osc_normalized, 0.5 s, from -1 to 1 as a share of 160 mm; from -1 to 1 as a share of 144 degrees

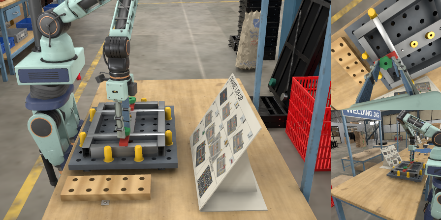R 325 -383 944, 1 0 -100, 27 96 0, 41. Base. Camera 465 -1492 1523, 0 91 -42, 100 -1 -2

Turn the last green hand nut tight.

[-0.003, -0.001, -0.001, 0.000, 0.001, -0.014, 0.25, 0.000, 0.000, 0.000]
